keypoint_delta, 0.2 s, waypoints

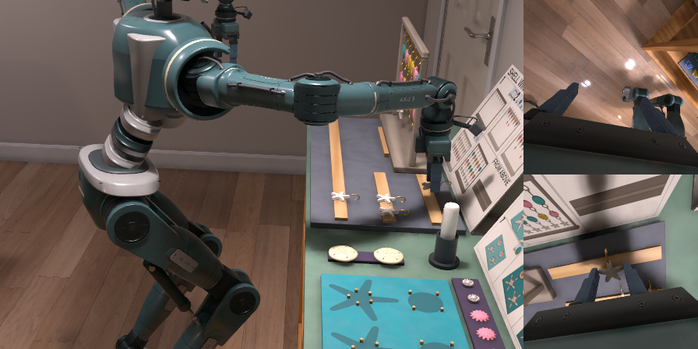R 399 649 1413, 8 100 2, -6 3 -100, 43. L -103 591 2211, 0 100 0, 42 0 -91, 110. Base. Camera 722, 1 41 91, 100 -2 0

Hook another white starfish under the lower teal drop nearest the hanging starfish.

R470493530535495489536494504 L500500500 B500500500
